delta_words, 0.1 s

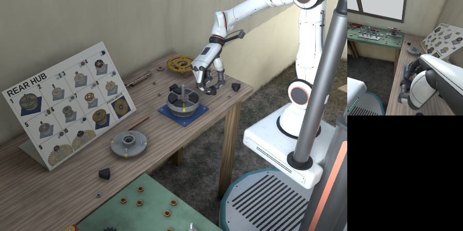R 148 872 1205, 20 91 -37, -83 -5 -56, 8, tips 25 44 154, 26 85 156, 9 63 89, -14 60 80, -31 59 73. Base. Camera 957, -1 64 77, 100 1 0

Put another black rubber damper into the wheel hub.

R left 30 up 42 away 1 ccw 7 close 8t501507497i501494497m500500500r500502499l501500500 B500500500
